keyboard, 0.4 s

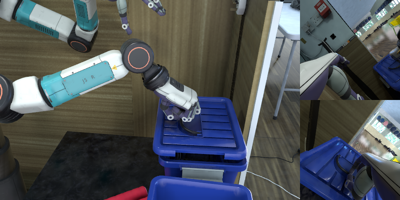R 81 416 621, 3 100 5, 99 -3 -10, 0, tips 18 40 103, 20 55 103, 7 32 70, -8 28 65, -17 31 56. L -16 212 849, 49 87 -7, -86 49 12, 93, tips 15 10 122, 21 -103 119, 4 -105 123, -13 -106 119, -28 -102 98. Camera 606, 0 49 87, 100 0 0

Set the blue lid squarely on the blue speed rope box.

R> d6 f19 w1 k1 l1
